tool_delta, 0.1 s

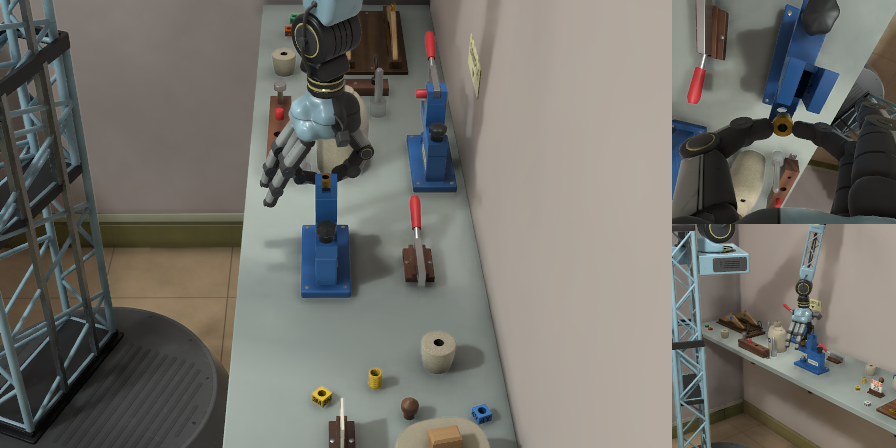R -10 1002 1429, -1 100 0, -96 -1 -26, 22, tips 0 -25 158, 30 101 174, 0 20 160, -30 95 177. Base. Camera 1136, 1 61 79, 100 -1 0

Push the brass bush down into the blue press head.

R501500505500500500485t500504498i500500500m500494498r500500500 B500500500
